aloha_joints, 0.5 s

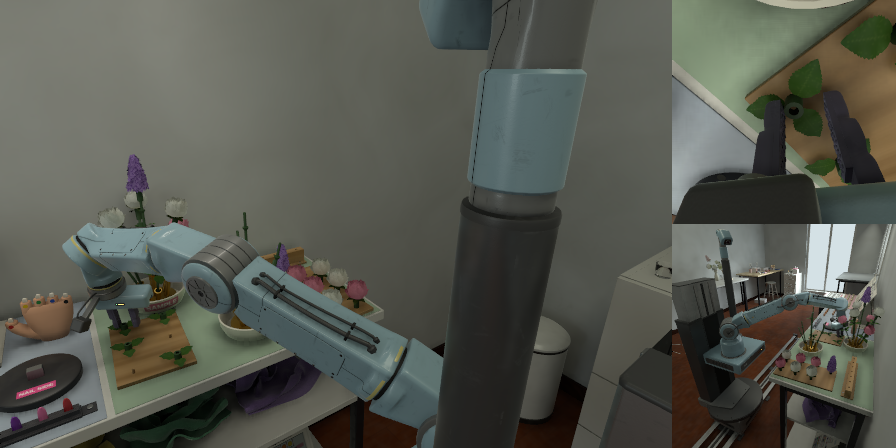R joints -33 62 -12 40 -24 85 33, 705 326 29, 18 -10 -98, -50 -87 0, 28. Torso joints 357. Base. Camera -179 392 534, 76 -55 -35, -59 -81 0
[-0.581, 1.084, -0.213, 0.696, -0.422, 1.492, 0.580, 0.39, 0.357, 0.000, 0.000, 0.000]

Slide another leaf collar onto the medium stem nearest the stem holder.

[-0.581, 1.084, -0.213, 0.696, -0.422, 1.491, 0.580, 0.00, 0.357, 0.000, 0.000, 0.000]
